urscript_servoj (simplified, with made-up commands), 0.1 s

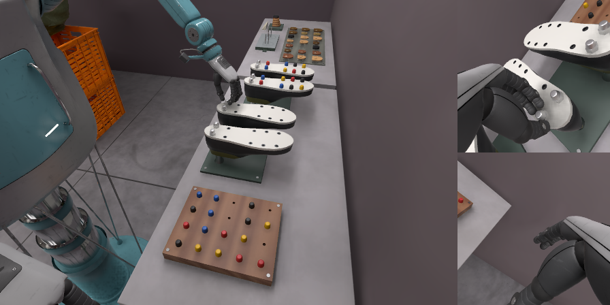R joints 29 34 -29 137 24 -107 46, 407 -197 240, 0 0 -100, 100 0 0, 96, tips 15 -12 123, 21 106 124, 4 106 125. L joints 31 98 -69 106 87 -12 -3, 354 493 125, 0 0 -100, -98 22 0, 19, tips 15 -30 124, 24 -64 125, 7 -64 125. Torso joints 400. Base. Camera 627 -218 586, -26 68 -68, 94 34 -1
right: servoj([0.5126, 0.5993, -0.5021, 2.3908, 0.4210, -1.8687, 0.7966])
right: rq_move(0)
right: set_thumb([0.015, -0.012, 0.123])
right: set_index([0.021, 0.106, 0.124])
right: set_middle([0.004, 0.106, 0.125])
left: servoj([0.5433, 1.7021, -1.2014, 1.8431, 1.5255, -0.2033, -0.0547])
left: rq_move(205)
left: set_thumb([0.015, -0.030, 0.124])
left: set_index([0.024, -0.064, 0.125])
left: set_middle([0.007, -0.064, 0.125])
set_torso([0.400])
set_base([0.000, 0.000, 0.0000])

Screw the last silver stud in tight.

left: servoj([0.6128, 1.7046, -1.2678, 1.8940, 1.0034, -0.2459, 0.5656])
left: set_middle([0.007, -0.063, 0.125])
set_base([0.000, 0.000, -0.0001])
